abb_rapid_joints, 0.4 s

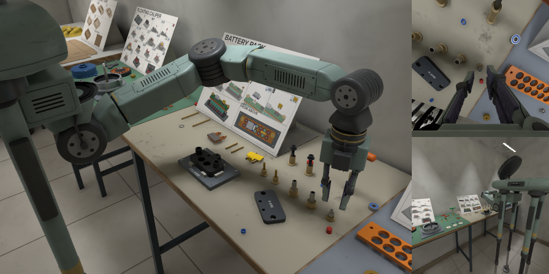R joints 8 109 93 78 71 91 -112, 622 -435 71, 0 1 -100, 45 -89 -1, 26. Torso joints 587. Base. Camera 89 -738 572, 48 71 -52, 81 -58 -5
MoveAbsJ [7.7,108.7,93.0,77.8,71.0,91.4,-112.2], vmax, fine, tool0;
g_MoveTo 25.8;
Set_torso [586.8];
Set_base [0.0,0.0,0.0];

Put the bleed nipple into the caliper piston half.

MoveAbsJ [7.4,108.3,93.4,78.6,71.3,90.6,-113.5], vmax, fine, tool0;
Set_base [-0.1,0.0,0.0];
